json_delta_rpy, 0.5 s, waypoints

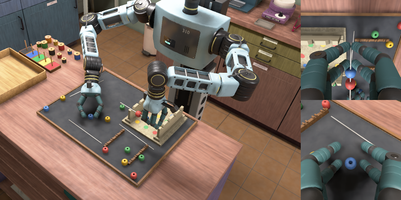R 574 -109 39, 60 51 -62, 65 -76 0, 33, tips 19 -24 131, 19 25 131, -19 24 131, -19 -25 131. L 515 172 143, 0 5 -100, 100 0 0, 0, tips 19 8 131, 19 -8 131, -19 -8 130, -19 8 131. Base. Camera 1174 576 949, -62 -41 -67, -61 79 8

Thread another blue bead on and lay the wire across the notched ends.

{"right": {"position": {"x": -0.2, "y": 0.3, "z": 3.4}, "grip": 0.13, "thumb": {"thumb_x": 0.0, "thumb_y": 9.7, "thumb_z": -2.0}, "index": {"index_x": 0.0, "index_y": -10.2, "index_z": -2.0}, "middle": {"middle_x": 0.0, "middle_y": -9.3, "middle_z": -1.1}, "ring": {"ring_x": 0.0, "ring_y": 10.2, "ring_z": -2.0}}, "left": {"position": {"x": 0.1, "y": 0.1, "z": 0.1}, "thumb": {"thumb_x": 0.0, "thumb_y": -3.4, "thumb_z": -1.5}, "index": {"index_x": 0.0, "index_y": 6.7, "index_z": -2.8}, "middle": {"middle_x": 0.0, "middle_y": 5.7, "middle_z": -2.4}, "ring": {"ring_x": 0.0, "ring_y": -5.9, "ring_z": -2.5}}}
